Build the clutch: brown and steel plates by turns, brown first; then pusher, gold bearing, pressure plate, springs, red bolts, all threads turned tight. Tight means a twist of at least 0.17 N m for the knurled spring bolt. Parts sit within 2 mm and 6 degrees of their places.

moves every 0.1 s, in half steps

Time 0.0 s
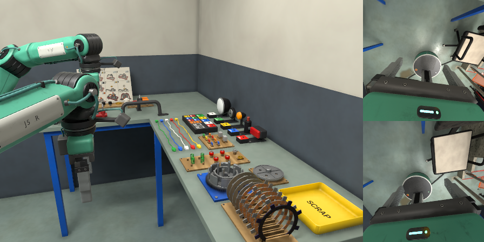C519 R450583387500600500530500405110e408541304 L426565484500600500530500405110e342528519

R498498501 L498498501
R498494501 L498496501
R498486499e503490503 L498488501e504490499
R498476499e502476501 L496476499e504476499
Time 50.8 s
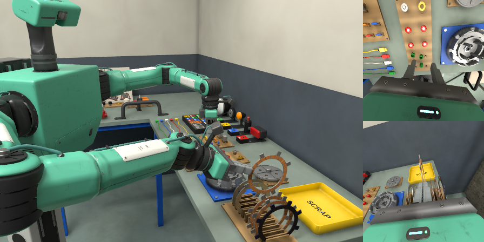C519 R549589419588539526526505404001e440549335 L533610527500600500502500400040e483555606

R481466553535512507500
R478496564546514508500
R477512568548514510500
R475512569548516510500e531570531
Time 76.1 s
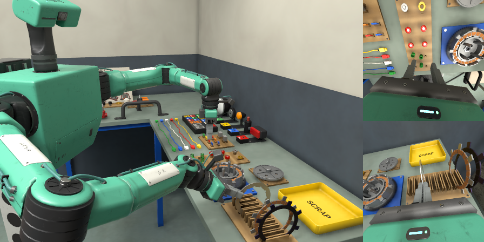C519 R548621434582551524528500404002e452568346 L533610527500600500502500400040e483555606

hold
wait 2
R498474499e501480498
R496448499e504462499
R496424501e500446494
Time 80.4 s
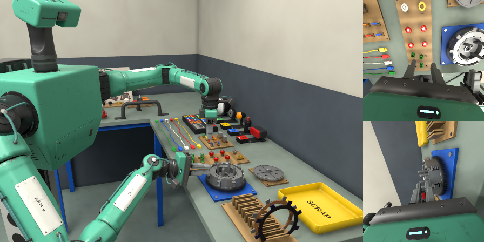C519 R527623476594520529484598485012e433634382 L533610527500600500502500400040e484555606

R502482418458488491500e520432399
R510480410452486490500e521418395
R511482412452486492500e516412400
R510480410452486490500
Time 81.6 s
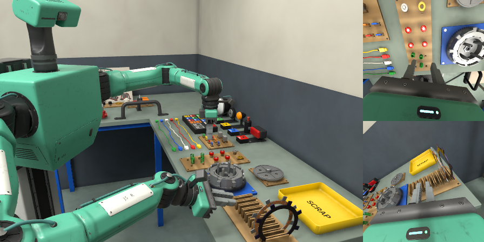C519 R540616418589535529520527406012e432580333 L533610527500600500502500400040e483555606

R530498421454486492500
R525498433461488494500
R517498450470492496500
R507498473484496496500
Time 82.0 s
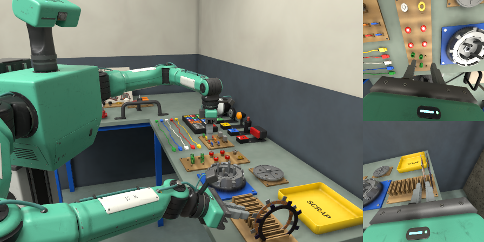C519 R545616406588539526528502404012e431568329 L533610527500600500502500400040e483555606

hold
R498498501
hold
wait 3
R499500502
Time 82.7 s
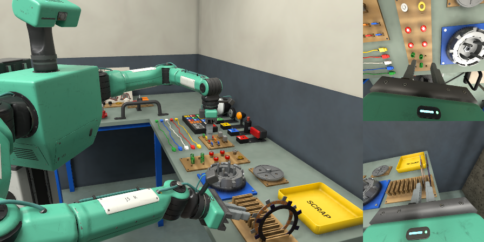C519 R545616405589539526528500404012e431568329 L533610527500600500502500400040e483555606

hold
hold
hold
R511504503
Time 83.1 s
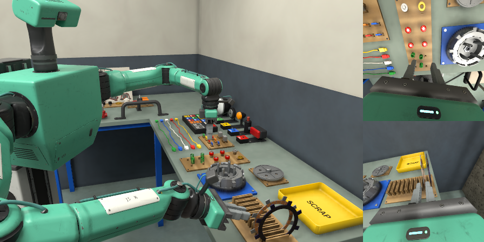C519 R546616405589539526528501404012e431568329 L533610527500600500502500400040e483555606

R524510506
R527512509
R525510508
R514504505
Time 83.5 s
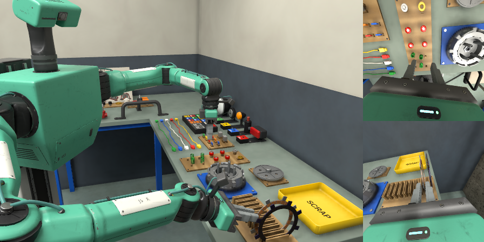C519 R552619407588539526528501404012e436570333 L533610527500600500502500400040e484555606

R502500501
hold
R498498499500500500488
hold
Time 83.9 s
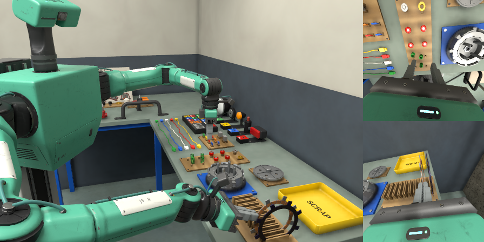C519 R552619407588539526528501404002e436570333 L533610527500600500502500400040e483555606

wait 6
R498498499
hold
hold
hold
R498474499e506472500
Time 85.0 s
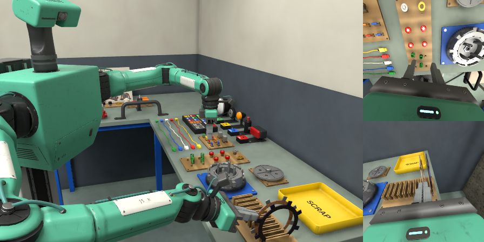C519 R552619407588539526528501404001e436570333 L533610527500600500502500400040e483555606

R496446499
R496422501
R495416505502500501500
R489428528516504504500
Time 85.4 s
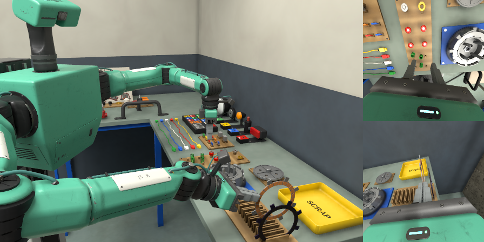C519 R552605407588539526528501404001e436558332 L533610527500600500502500400040e483555606

R479452553531510506500e513500509
R476478571541512507500e519540516
R474494580548514508500e520568519
R472502580548514508500e521576525
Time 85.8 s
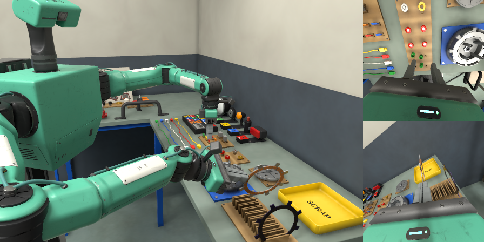C519 R548599422589536529518531407001e439564335 L533610527500600500502500400040e483555606

R472504580548514508500e524580533
R472506580548514508500e523584539
R472506580547514506500e523584546
R471510583547514506500e521588552
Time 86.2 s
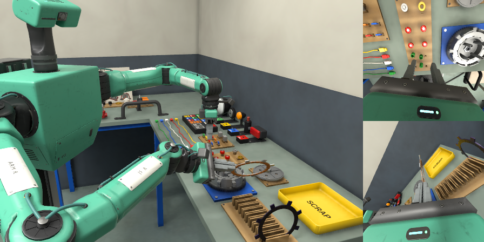C519 R542600440590530531506563423001e444582343 L533610527500600500502500400040e483555606

R471514583548514508500
R471516583548514508500
R473518582548514508500e504600576
R471520583548514508500e500594583
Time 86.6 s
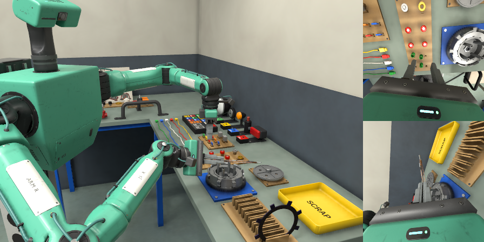C519 R536604461592523530492589455001e447604358 L533610527500600500502500400040e483555606

R471522583548514508500e493592589
R471522583548512508500e485592595
R472524578545512506500e477586596
R480538555532510504500e464576579
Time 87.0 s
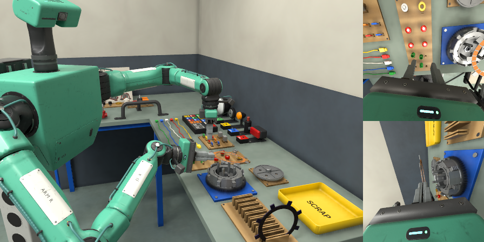C519 R531610479594518528484598489001e444624379 L533610527500600500502500400040e484555606

R486550533519506503500e448570560
R493552512e454550536
R495544504e470526512
R498524499e488510501
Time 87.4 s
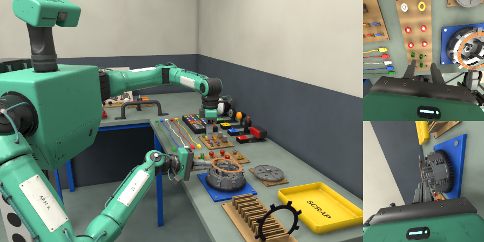C519 R529621482594518527483598495001e435635387 L533610527500600500502500400040e484555606

Re498502499
hold
hold
R498508499501500498500
R498518499501502498511e479518514
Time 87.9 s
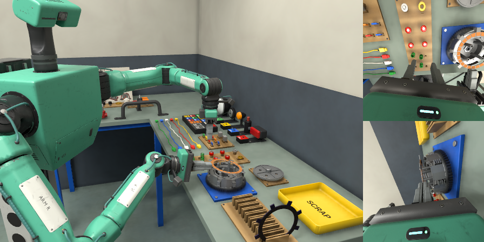C519 R530622482595517528484599495001e434636387 L533610527500600500502500400040e484555606

R498514499e483516513
hold
hold
R498498499
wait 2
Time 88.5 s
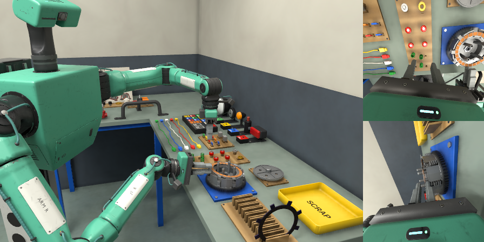C519 R530624482595517527484599496012e432638389 L533610527500600500502500400040e484555606

R487496497
R478494494
R470494490
R470494488
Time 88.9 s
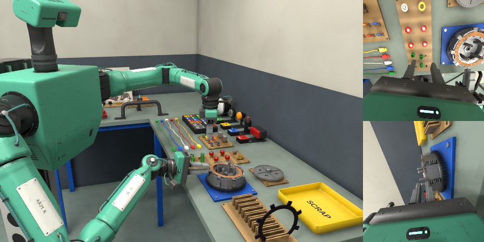C519 R526623481595517527484599496012e429639388 L533610527500600500502500400040e484555606

R479494493
R491496498
hold
hold
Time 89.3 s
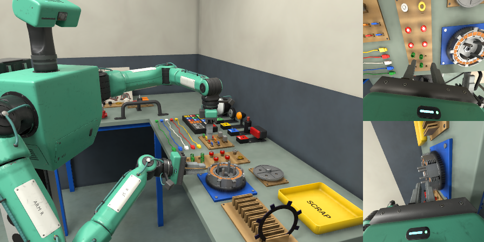C519 R523623480595517527484599496012e428639387 L533610527500600500502500400040e484555606

R479486493e499496490 L515508510500496500496
R460474484e492496479 L536520525500492500500
R451464466e486496464 L552530538500488500500
R452458447500500500528e482492449 L564538545500484500500
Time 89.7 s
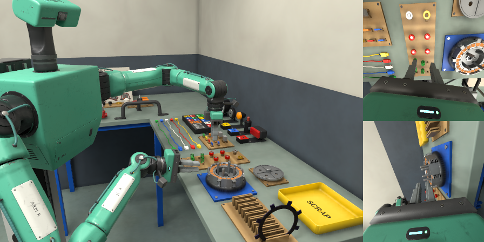C519 R516618477595517527484599496012e426639382 L540614532499600500507500400036e484556606

R468462428e480482435 L569540547499482498500
R485468417e479472425 L569540547501482498500
R493472413e478466419 L569540547502484499500
R495474414e476464421 L567538546500484500500
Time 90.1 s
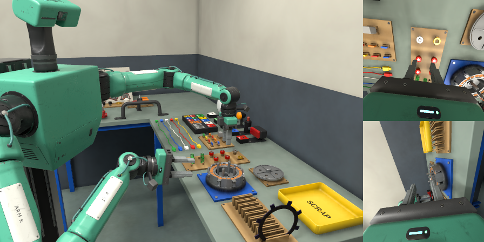C519 R512611459595517527484599496040e420633366 L556624543499600500521500402036e486559603

R495478429e479468437 L554532539499486498500
R494484450e483476455 L539522529501490498500
R496490472 L521510515
hold
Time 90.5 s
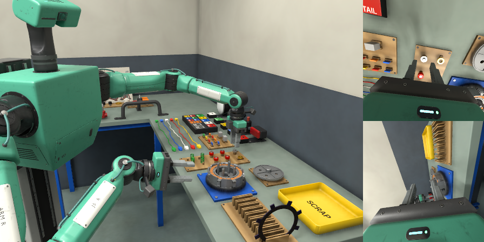C519 R511608448595517527484599496040e416628356 L566629549499600500528500404036e489561600

hold
hold
hold
hold
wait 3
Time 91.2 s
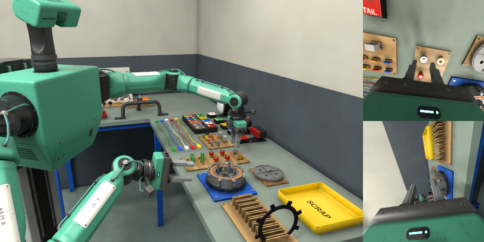C519 R511608448595517527484599496040e416628356 L566629549500600500528500404036e489561600

L499514496
L499532496
L499538498
L498532499
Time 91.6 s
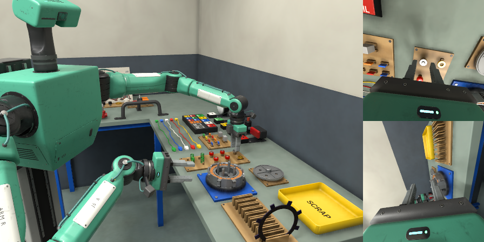C519 R511608448595517527484599496040e416628356 L566635549500600500528500404036e489564599

L498518499
hold
hold
L498496501500500500479
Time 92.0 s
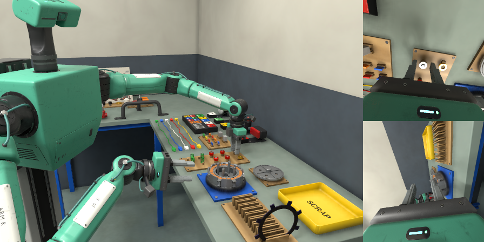C519 R511608448595517527484599496040e416628356 L566638549500600500528500404036e489565599

hold
hold
hold
hold
L497498497499500498494
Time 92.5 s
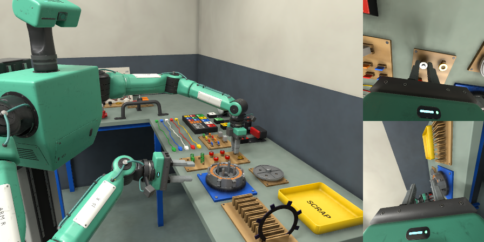C519 R511608448595517527484599496040e416628356 L566638549500600500528500404021e489565599

hold
L498498499500500500500
hold
L498494499
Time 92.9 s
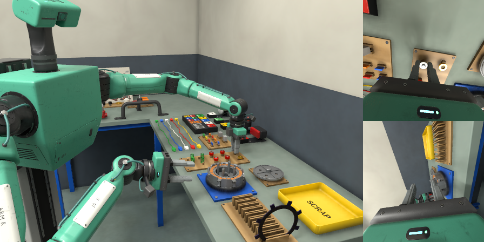C519 R511608448595517527484599496040e416628356 L566638549500600500528500404021e489565599

L498472499
L498446499
L497420497
L495406491
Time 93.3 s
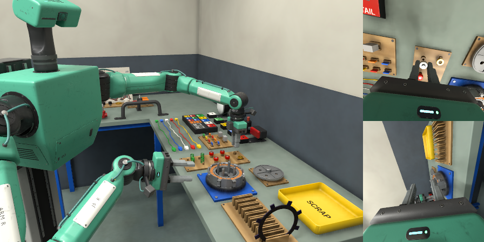C519 R511608448595517527484599496040e416628356 L566630549500600500528500404021e489562600

L486416464e510468491
L478438436
L472464414
L470486405
